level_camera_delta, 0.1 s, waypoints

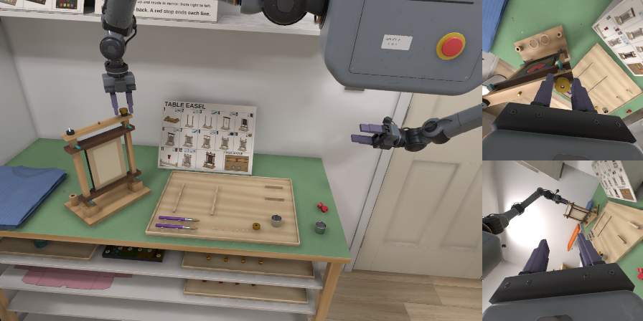R 441 487 1010, -99 -10 -3, -10 86 50, 56. L -381 441 1018, 0 100 0, 91 0 42, 36. Base. Camera 1593, 3 52 85, 100 -5 0

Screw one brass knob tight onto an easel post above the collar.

R500500500500500500500 L500500500500501500464 B500500500
